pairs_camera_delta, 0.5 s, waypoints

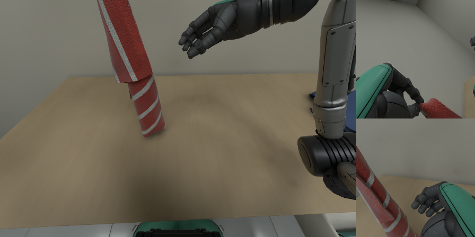R 24 -163 268, -77 54 34, -23 -73 64, 49, tips 14 15 124, 21 79 125, 4 79 125, -12 80 122, -28 81 110. L -127 -326 133, 60 17 78, -71 57 42, 0, tips 8 -43 122, 19 -50 124, 7 -45 63, -10 -43 56, -22 -42 51. Base. Head 0 35. Camera 1196, 0 -66 -75

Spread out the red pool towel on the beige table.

R: position x=-2 y=+3 z=+1 rotation rx=+0.0 ry=+0.5 rz=+0.6 grip=+1 thumb thumb_x=+0 thumb_y=+0 thumb_z=+0 index index_x=+0 index_y=+0 index_z=+0 middle middle_x=+0 middle_y=-1 middle_z=+0 ring ring_x=+0 ring_y=+0 ring_z=+0 little little_x=+0 little_y=+0 little_z=+0 | L: position x=+0 y=+0 z=-1 thumb thumb_x=+9 thumb_y=-17 thumb_z=-7 index index_x=+1 index_y=+15 index_z=-8 middle middle_x=+0 middle_y=+0 middle_z=+0 ring ring_x=+0 ring_y=+0 ring_z=+0 little little_x=+0 little_y=+0 little_z=+0 | base forward=+0 left=+0 turn_left=+0.0
